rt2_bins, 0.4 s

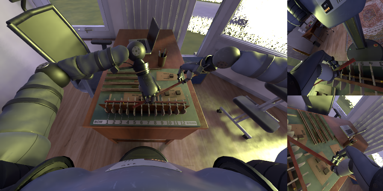R 512 -216 175, -1 1 -100, 86 51 -1, 5, tips 15 35 124, 24 55 125, 6 55 125, -10 43 56, -22 42 51. L 385 -14 169, 0 -1 -100, 85 53 0, 5, tips 16 -34 125, 24 -54 126, 7 -55 125, -10 -43 56, -22 -42 51. Base. Head 0 54. Camera 133 0 567, 58 0 -82, 0 -100 0

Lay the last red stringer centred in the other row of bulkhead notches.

0 103 150 128 129 129 99 255 128 128 128 128 128 128 128 128 128 128 128 128 128 128 128 126 162 128 129 128 99 255 128 128 128 128 129 128 128 128 128 128 128 128 128 128 128 128 128 128 128 128
